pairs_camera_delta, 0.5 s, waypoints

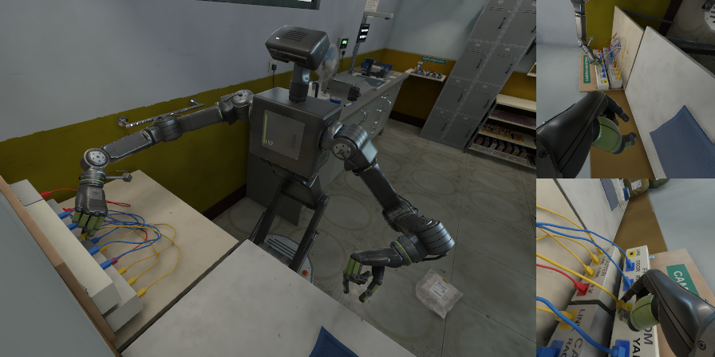R -530 162 710, -38 92 4, 73 32 -61, 2, tips 12 33 124, 17 56 126, 7 45 62, -10 43 55, -22 42 50. L 213 279 593, -40 91 -7, 86 35 -36, 12, tips 16 -28 125, 15 -66 126, 6 -44 74, -10 -41 66, -21 -39 59. Base. Camera 763, 9 -80 -59

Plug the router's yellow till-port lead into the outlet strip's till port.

R: position x=-7 y=+1 z=-5 rotation rx=+0.1 ry=-0.4 rz=-0.3 grip=-2 thumb thumb_x=+4 thumb_y=+34 thumb_z=-16 index index_x=+6 index_y=-33 index_z=-19 middle middle_x=+0 middle_y=+0 middle_z=+0 ring ring_x=+0 ring_y=+0 ring_z=+0 little little_x=+0 little_y=+0 little_z=+0 | L: position x=+0 y=+0 z=+0 rotation rx=+0.0 ry=+0.0 rz=+0.0 grip=-1 thumb thumb_x=+0 thumb_y=+0 thumb_z=+0 index index_x=+0 index_y=+0 index_z=+0 middle middle_x=+0 middle_y=+0 middle_z=+0 ring ring_x=+0 ring_y=+0 ring_z=+0 little little_x=-1 little_y=+0 little_z=-1 | base forward=+0 left=+0 turn_left=+0.0
